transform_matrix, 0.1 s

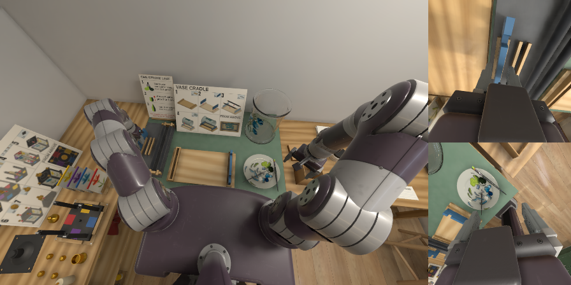R 290 -319 252, 0 0 -100, -64 -77 0, 94. L 444 500 69, -1 0 -100, -2 -100 0, 35. Base. Head 6 60. Camera 9 8 895, 49 5 -87, 10 -100 0
right matrix: 0.768 -0.641 0.002 0.290 -0.641 -0.768 0.000 -0.319 0.001 -0.001 -1.000 0.252; gripper: 0.094
left matrix: 1.000 -0.016 -0.006 0.444 -0.016 -1.000 -0.003 0.500 -0.006 0.003 -1.000 0.069; gripper: 0.035
base: 0.000 0.000 0.000
head: 0.099 1.050

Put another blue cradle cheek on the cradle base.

right matrix: 0.768 -0.641 0.001 0.289 -0.641 -0.768 0.000 -0.319 0.001 -0.001 -1.000 0.252
left matrix: 1.000 -0.015 -0.003 0.444 -0.015 -1.000 0.000 0.501 -0.003 0.000 -1.000 0.048
head: 0.099 1.048
